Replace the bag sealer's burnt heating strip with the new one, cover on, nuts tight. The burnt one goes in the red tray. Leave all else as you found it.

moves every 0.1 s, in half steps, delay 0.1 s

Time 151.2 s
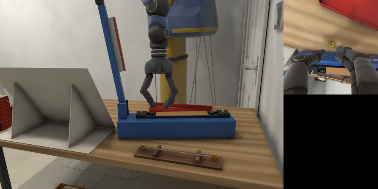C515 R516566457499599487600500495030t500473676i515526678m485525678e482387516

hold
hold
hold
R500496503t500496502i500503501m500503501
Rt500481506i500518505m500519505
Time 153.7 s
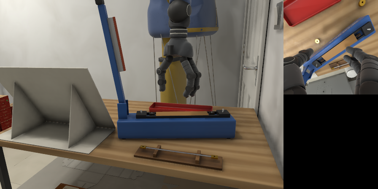C515 R531550442496600496564500423094t500436677i515554678m485551678e481393515

R534514463501586493500t500510500i500488490m500487486
R534518472500578494500t500510499i500488484m500489485
R531520483500560497500t500510499i500492488m500496492
R523522492499536499500t500511492i500496492m500498495
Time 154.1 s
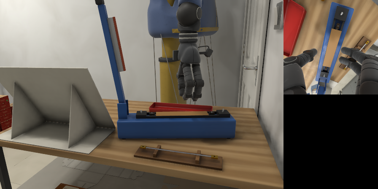C515 R539553434499600500507500400066t500448676i515537666m485535663e485405509

R511518497499518499500t500512487i500498496
R503508503t500512484
Rt500508496i500498498m500498499
Rt500498502i500499500m500501500
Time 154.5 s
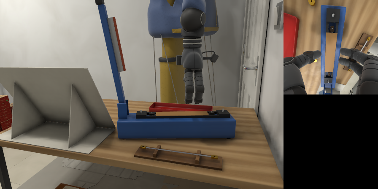C515 R541557433500600500495500400048t500463662i515534660m485534660e487410507

Rt500500498i500500501m500501500
Rt500501498i500499500m500499500
Rt500505497i500496499m500496499
Rt500501497i500501500m500500501
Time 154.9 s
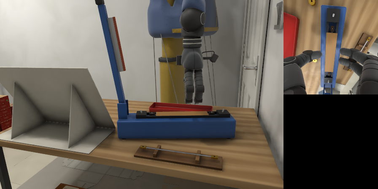C515 R541557433500600500495500400047t500464662i515533660m485534660e487410507

R500496503m500501500
hold
Ri500501500m500501500
R494500503
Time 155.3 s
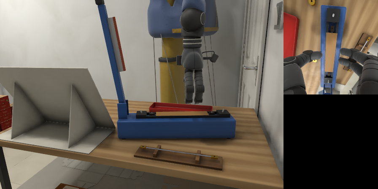C515 R541557433500600500495500400046t500465659i515534660m485533660e487410507

R484506504
R475516505
R467528504500502500500
R470536504
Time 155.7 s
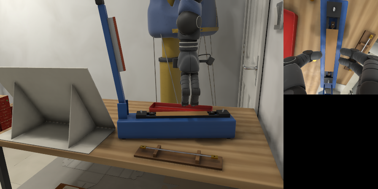C515 R537560433500600500495500400047t500464659i515534660m485534660e486409507

R482542504499502499500
R490538504
R494526503
R497516503
